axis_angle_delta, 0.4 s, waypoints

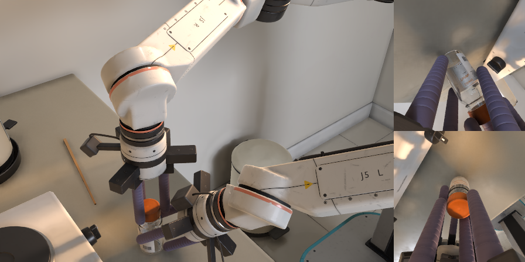R 814 -141 102, 1 0 -100, -6 -100 0, 38. L 809 -132 41, 36 -64 -68, 92 14 36, 51. Camera 1068 317 665, -48 -63 -61, -79 61 1

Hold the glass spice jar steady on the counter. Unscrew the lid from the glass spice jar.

right position: -0.1 0.1 0.0; rotation: 0.00 0.01 1.00 37.8; gripper: 2.5
left position: 0.0 0.0 -0.2; rotation: 0.61 0.63 0.48 0.4; gripper: 3.8
